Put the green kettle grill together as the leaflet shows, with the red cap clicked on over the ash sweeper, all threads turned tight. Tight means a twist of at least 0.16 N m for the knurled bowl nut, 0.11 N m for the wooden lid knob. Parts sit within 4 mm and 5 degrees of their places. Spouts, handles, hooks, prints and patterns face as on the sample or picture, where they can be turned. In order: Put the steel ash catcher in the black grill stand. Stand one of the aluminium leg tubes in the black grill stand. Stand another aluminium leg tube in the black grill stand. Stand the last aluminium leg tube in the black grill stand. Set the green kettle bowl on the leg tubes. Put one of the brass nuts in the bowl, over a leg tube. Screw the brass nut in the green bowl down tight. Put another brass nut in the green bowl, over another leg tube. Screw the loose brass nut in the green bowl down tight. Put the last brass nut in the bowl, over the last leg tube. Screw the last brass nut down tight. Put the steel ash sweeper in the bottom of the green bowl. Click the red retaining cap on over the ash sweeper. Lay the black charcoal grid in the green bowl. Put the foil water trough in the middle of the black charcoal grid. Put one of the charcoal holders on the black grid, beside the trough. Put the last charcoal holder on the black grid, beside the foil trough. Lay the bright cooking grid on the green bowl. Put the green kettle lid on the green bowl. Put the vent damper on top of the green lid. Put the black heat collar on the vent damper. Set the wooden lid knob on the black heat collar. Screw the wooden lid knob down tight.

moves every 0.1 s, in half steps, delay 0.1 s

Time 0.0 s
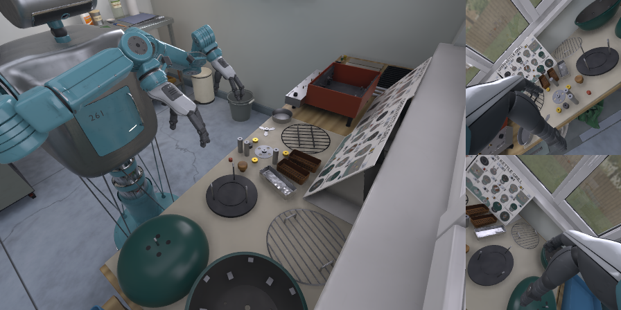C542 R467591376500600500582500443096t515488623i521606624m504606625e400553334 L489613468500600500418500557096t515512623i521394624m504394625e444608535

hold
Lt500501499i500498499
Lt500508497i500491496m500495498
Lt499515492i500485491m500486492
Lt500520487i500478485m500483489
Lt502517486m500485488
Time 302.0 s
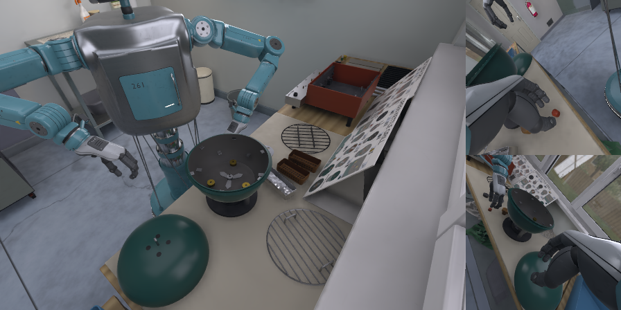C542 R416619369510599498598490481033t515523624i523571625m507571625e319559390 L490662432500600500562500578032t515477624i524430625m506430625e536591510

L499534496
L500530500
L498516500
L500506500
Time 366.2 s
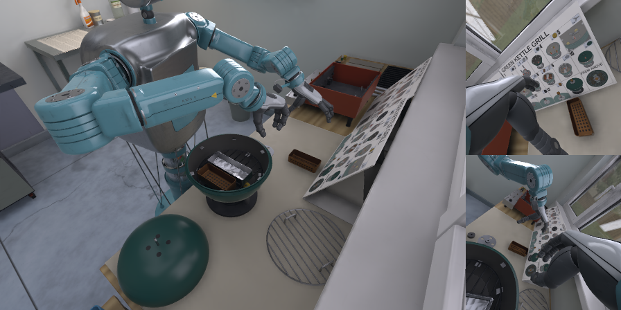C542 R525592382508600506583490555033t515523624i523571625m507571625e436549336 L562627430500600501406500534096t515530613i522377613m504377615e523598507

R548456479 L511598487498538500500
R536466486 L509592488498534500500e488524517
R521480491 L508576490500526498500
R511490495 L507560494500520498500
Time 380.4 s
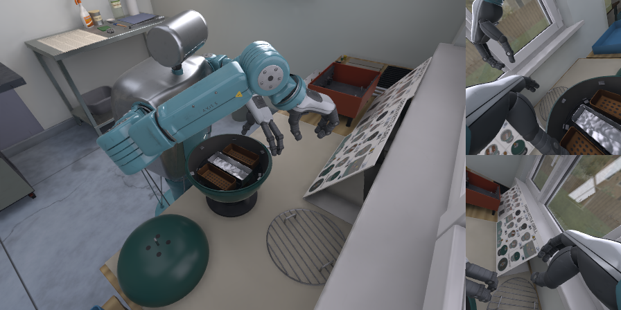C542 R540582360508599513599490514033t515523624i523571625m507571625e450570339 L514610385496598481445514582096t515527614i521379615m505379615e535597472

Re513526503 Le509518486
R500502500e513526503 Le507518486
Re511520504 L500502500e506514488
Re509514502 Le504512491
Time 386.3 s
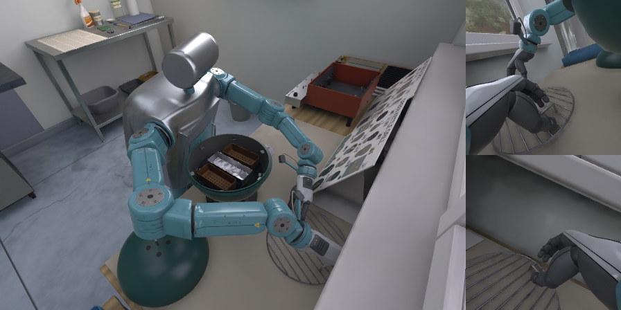C542 R557657321529594520575490435033t515523624i523571625m507571625e451607326 L539666358463584462495539592033t515477624i524429625m506429625e534636465

R506526490 L500500500
R503534495
R502536498
R500532498
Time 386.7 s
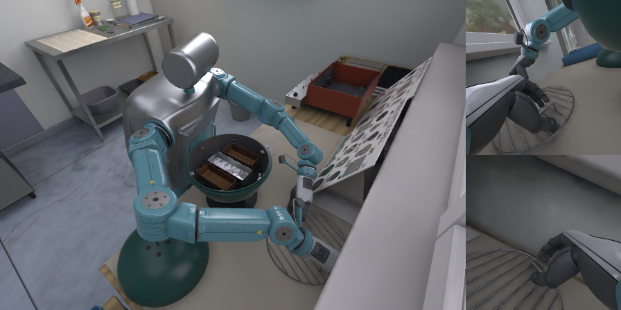C542 R558664319529594520575490435033t515523624i523571625m507571625e453610327 L539666358463584462495539592033t515477624i524429625m506429625e534636465

R500520500
R500510500
R500504500
hold
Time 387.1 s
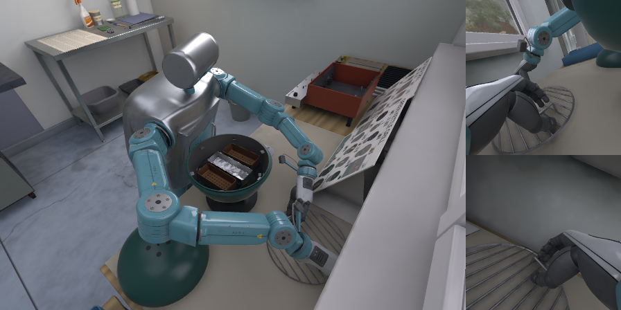C542 R558667319529594520575490435033t515523624i523571625m507571625e453611327 L539666358463584462495539592033t515477624i524429625m506429625e534636465

hold
Rt501503500i500498500m499498500 Lt500498500i500502500m500502500
Rt501505500i500495500m499496500 Lt500495500i500505500m500505500
hold
Rt500504500i500495500m500496500 Lt500496500i500505500m500505500
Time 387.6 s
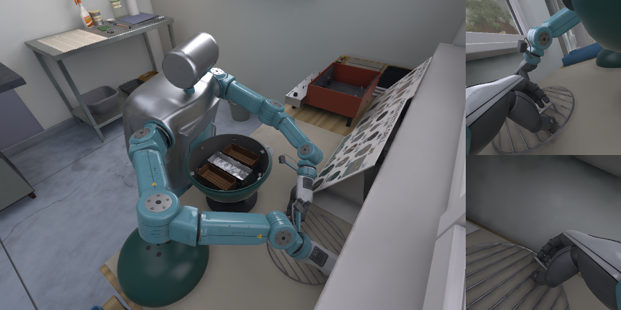C542 R558667319529594520575490435027t515526624i523568625m506568625e453611327 L539666358463584462495539592027t515475624i524432625m506432625e534636465

Rt500503500i500495500m500496500 Lt500496500i500505500m500505500
Rt500503500i500495500m500496500 Lt500496500i500505500m500505500
Rt500503500i500495500m500496500 Lt500496500i500505500m500505500
Rt500503500i500495500m500496500 Lt500496500i500505500m500505500
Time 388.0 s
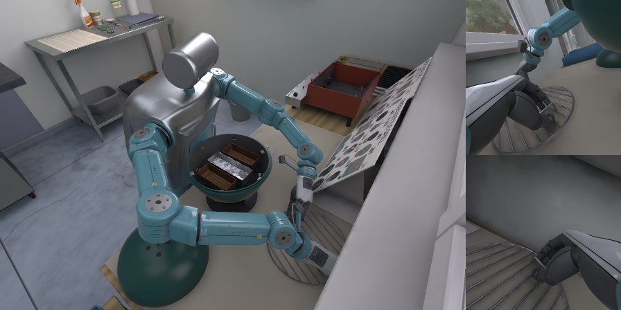C542 R558667319529594520575490435018t516530624i523562625m506564625e453611327 L539666358463584462495539592017t515470624i524438625m506438625e534636465

Rt500503500i500495500m500496500 Lt500496500i500501500m500505500
Rt500504500i500495500m500496500 Lt500496500m500505500
Ri500500499m500496500 Lt500496500m500505500
Rt499504500i500501499m500496500 Lt500496500m500505500
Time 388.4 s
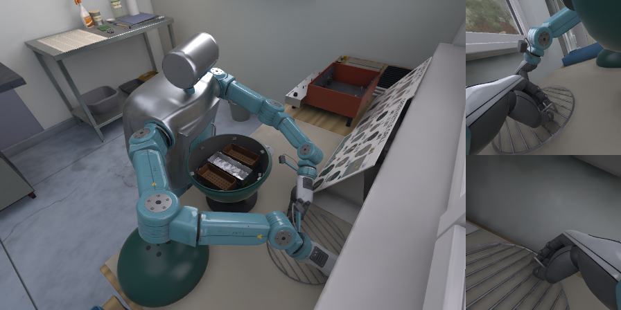C542 R558667319529594520575490435010t516534624i524558626m506559625e453611327 L539666358463584462495539592008t515465624i524439626m506444625e534636465

Rt499504500m500496500 Lt500496500m500505500
Rt500504500m500496500 Lt500496500
Rt500504500i500501500m500496500 Lt500496500
Rt500504500m500496500 Lt500499500i500501500
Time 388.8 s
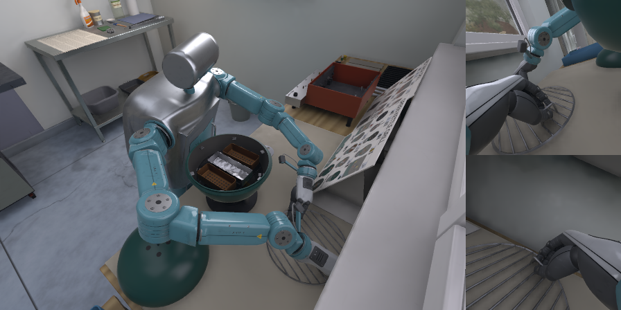C542 R558667319529594520575490435004t515538624i524560625m506553625e453611327 L539666358463585462495539592002t516461625i524439626m506450625e534636465

Rt500502499m500500499 Lt500494498i499504499m500503498
Rt501507497i500497499m500498498 Lt501489496i499507498m500505497
Rt501510496i499495499m500497498 Lt501485494i499508497m499507496
Rt500505498i500497499m500499499 Li499508497m499505497
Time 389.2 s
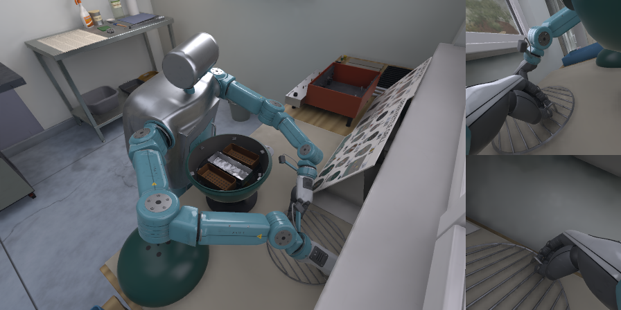C542 R558667319529594520575490435000t516541623i524559625m506551624e453611327 L540666358463585462495539592000t516459624i524440625m506453624e534636465

Lt500488495m500504498
Lt500488495i498510497m500503499
Lm500504498
Rt500505498m500499500 Li499509497
Ri499497499
Rt500506498
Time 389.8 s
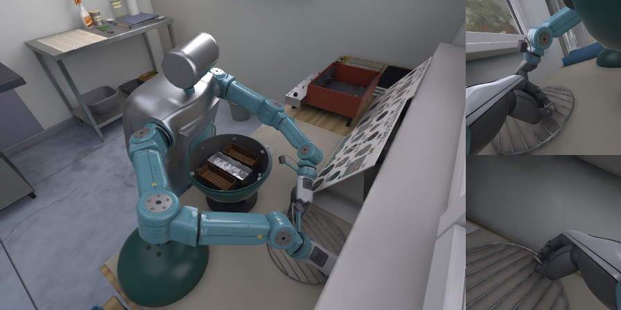C542 R558667319529594520575490435000t516541623i523558624m506551623e453611327 L540666358463584462495540592000t517458624i524440625m506454623e534636465

R500496500t500507498m500498500 L500496500
R500492500t500509497i499496499m500498499e500490502 L500492500e504486501
R498482500502502500500t501510497m500497499 L498482502e509478504
R492470500500504498500i499495499 L497470505500504500500e509472504
R481456498500508498500t500511496 L491458504500508500500e508464500
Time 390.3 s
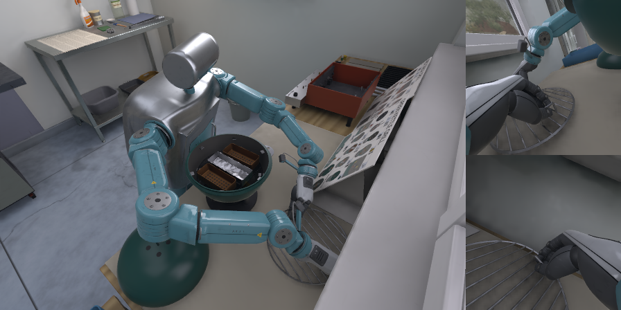C542 R557665319530593520575490434000t516542623i523557624m506550623e453610327 L540664358463584462495539592000t517458623i524440625m506454623e535634465

R469446497500512500500m499497498 L485450506500512500500e509456496
R460438495500514500500t500512495i500495498m499496498 L480442504500516498500e503456493
R453436492498516498500 L476440501498518498500e497464486
R447436485498514500500t499511496 L470442495498516500500
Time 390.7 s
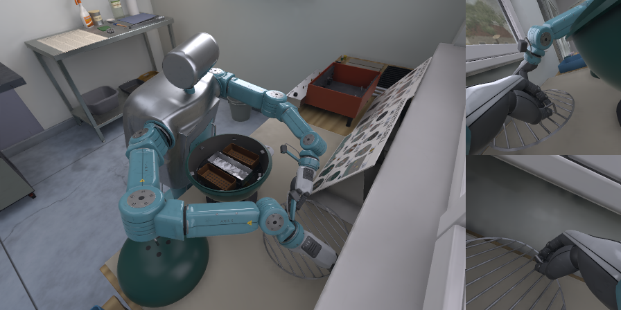C542 R551654319532593516569489428000t516543623i523556624m506549623e447606325 L536653359460585465504540592000t517458623i524440625m506454623e536626465

R446440479497512503500i499496499 L466446487497512503500
R447442473495510503500 L460448478495508503500t498489496
R448444469493506504500 L455452471493506504500
R453442464493500506500 L454454467493502504500
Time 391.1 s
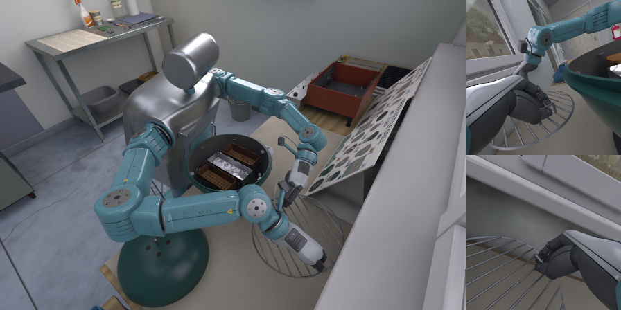C542 R540642314532594511563487423000t516543623i523556624m505549623e437603324 L529642355456583465510543590000t517458623i524440625m506454623e534621461

R459442462494496508500 L455452463493498506500
R463440463494494508500e478482503 L455448463494494508500
R470436466496490509500 L455444465496490509500
R475434473496488509500 L459438472496488509500
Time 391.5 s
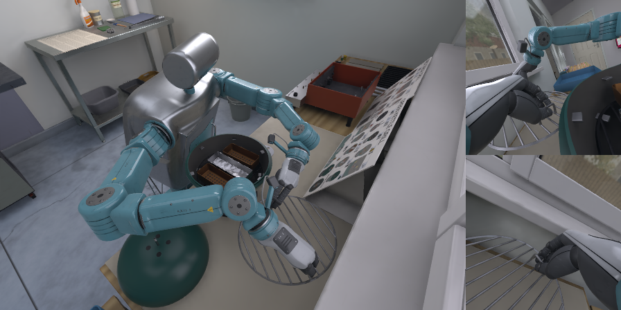C542 R531628306526596507566488426000t516543623i523556625m505549623e430599324 L518630347453579460505547588000t517458623i524440625m506454623e529616455

R481434482498488509500t498511496 L462434478496488509500
R484432493500490508500 L470432493498490509500e502454508
R482434510 L476432510501496506500
R480444527503502503500t498512495 L483438533503502503500
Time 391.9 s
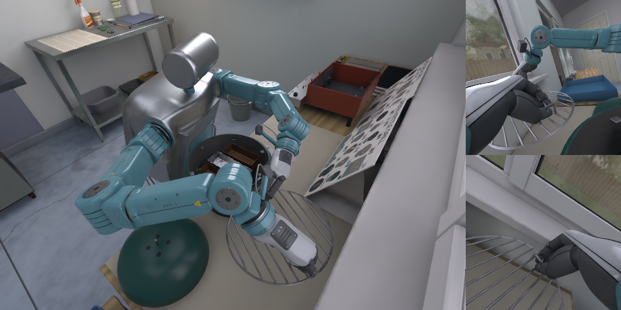C542 R527615305521597508572491431000t516543623i523556625m505549623e431595325 L511617344451576457496548588000t517458623i524440625m506454623e528607456

R475456543505510503500 L489448550504510501500
R472468556506516499500 L498460564506516499500
R467478563507522494500 L502470573507524496500e523476540
R463488562507528494500e481506498 L504478573507528494500e518478535
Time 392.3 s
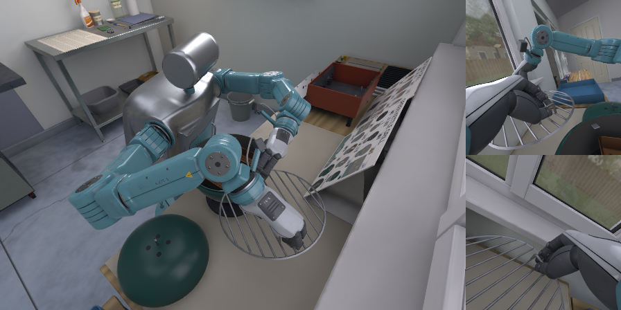C542 R521608316523597510564493423000t516543623i523556625m505549623e427593326 L510608357448578465506544589000t517458623i524440625m506454623e533601463

R460492560506530492500t498511496e489512496 L507486568505530493500e514488524
R461496556505530493500 L508492562504532491500
R460496550503530493500 L508494554502532491500
R461496544501530494500 L506494546501530494500
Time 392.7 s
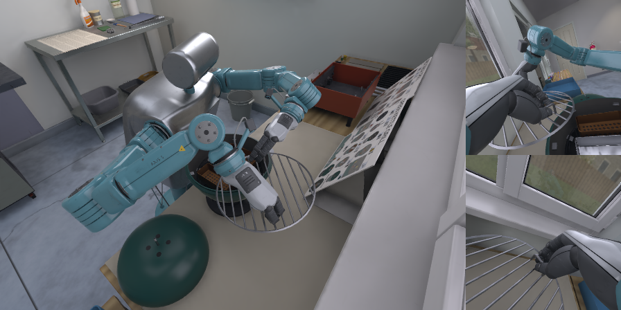C542 R514607328530595507546492411000t516543623i523556625m505549623e425594325 L511606370447582479528541587000t517458623i524440625m506454623e535600467

R464496539501528494500 L506496537501528494500
R468498532501524494500 L505498532501524494500t497490496
R473498527499520496500t497511495 L504498526499520496500
R480498519500516498500 L502500518500516498500
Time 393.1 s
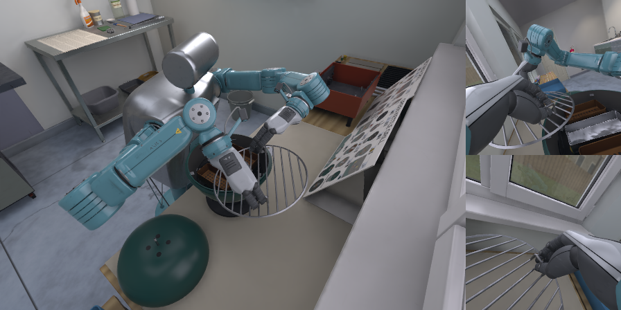C542 R507607335535594501529490405000t516543623i523556625m505549623e424593326 L513606377447584487544540580000t517458623i524440625m506454623e534600465

R488498511500510498500t497512495 L503500512500510498500t500488495
R493500506500506500500m500497499 L501500506502504498500
hold
hold
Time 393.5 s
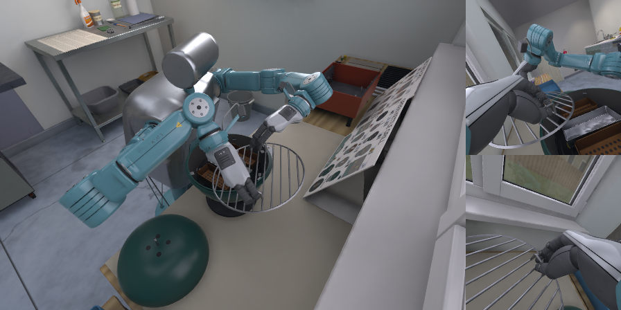C542 R506607337535593499524490403000t516543623i523556624m506548623e425592326 L513606379447584490548539578000t517457623i524440625m506454623e533600464

L500500500500500500500
hold
hold
B500503497
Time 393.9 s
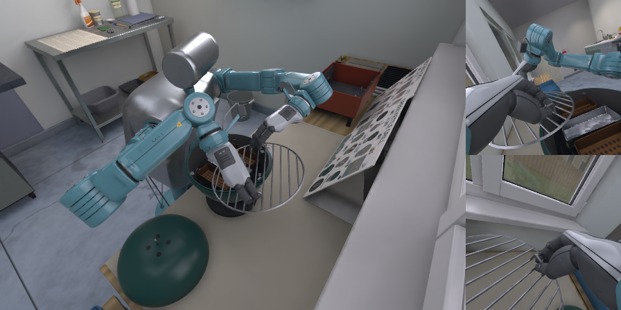C542 R506607337535594499524490403000t516543623i523556624m506548623e425592326 L513606379447584490549539578000t517457623i524440625m506454623e533600464

B500511489
B500522479
B501534468
B502545458
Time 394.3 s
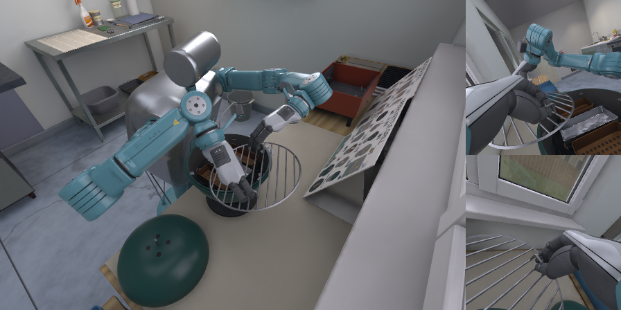C542 R503607339535594498520490402000t516543623i523556624m506548623e422592330 L511606380447584493552539576000t517457623i524440625m506454623e535600465

Rt497511495 B502553449
B502559443
B503563440
R500498498 B504564438
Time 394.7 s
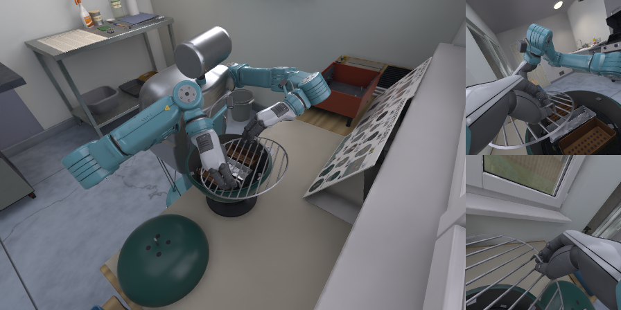C542 R492607348535594492504490401000t516543623i523556624m506548623e412592351 L508606388446584501563539567000t517457623i524440625m506454623e544600467

Rt496511496i500496499 B504564438
B503561441
B503556447
Rt497512495 B502548454
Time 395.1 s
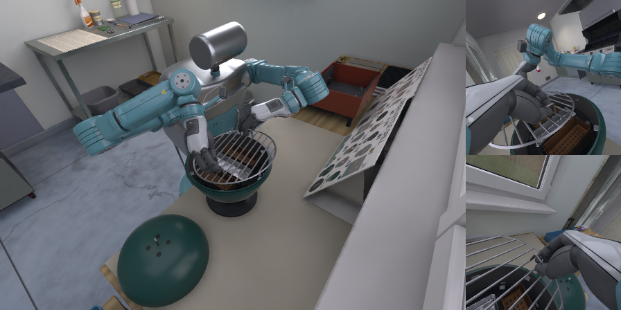C542 R483607361532594486486490402000t515542623i523556625m506548623e404592378 L505606397447584511575539554000t517457623i524440625m506454623e555600468

Rm500497498 B502539462
B501529471
L500500498 B500518482
Rt496512495
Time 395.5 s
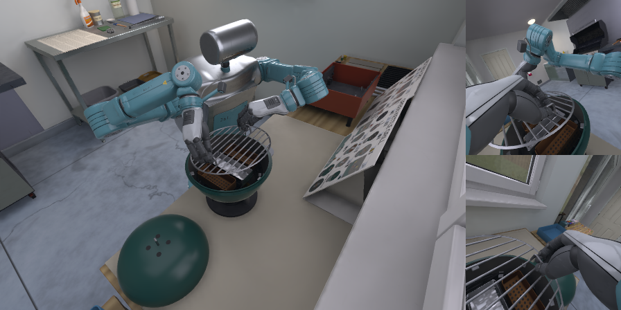C542 R478607369530594482475490404000t515542623i523556625m506548623e402592398 L505606403449584517580540545000t517457623i524440625m506454623e563600468

hold
hold
hold
hold
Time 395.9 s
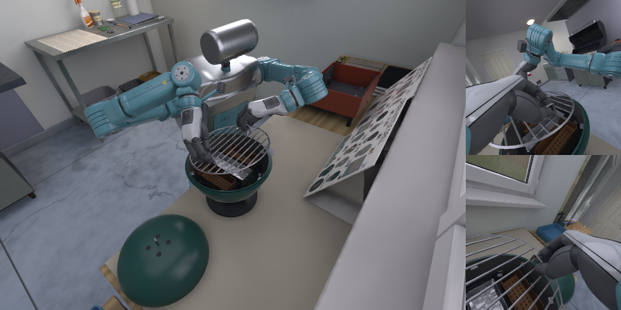C542 R478607369531594482475490404000t515542623i523556625m506548623e402592398 L504606402449584517580539545000t517457623i524440625m506454623e563600468

hold
R500500500 L500500500500500500500
R498504500503500503500 L500506500503500503500
R496510501506502507500 L498512500506500507500
R494520499509502512500 L497522497509502510500e500514498
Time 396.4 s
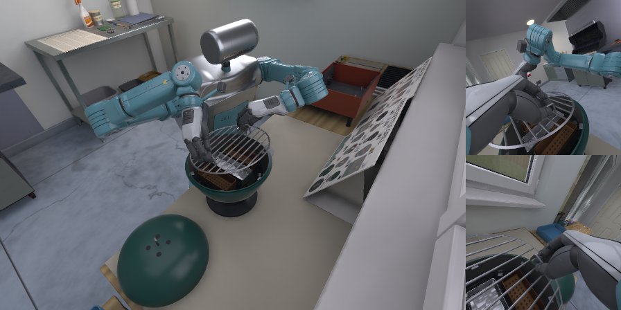C542 R478607369529594483475491404000t515543623i523556625m506548623e403592398 L504607403448583518579540545000t517457623i524440625m506454623e564602467

R494526499512502516500 L499528496512504516500e494520493
R496528499512502516500 L499530496512504516500
R496524499511504514500 L500526498511502514500
R496516501508502508500 L500516498508502508500
